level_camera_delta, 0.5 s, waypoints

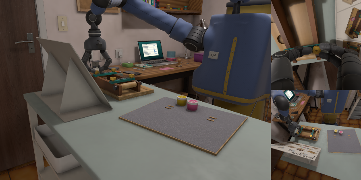R -199 230 1083, 0 100 0, -92 0 -40, 20, tips 0 -23 159, 15 19 161, -15 20 161. Base. Camera 319, 0 29 96, 100 0 0

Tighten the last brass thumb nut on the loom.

R499499500500464501502t500500500i500502500m500501499 B500500500
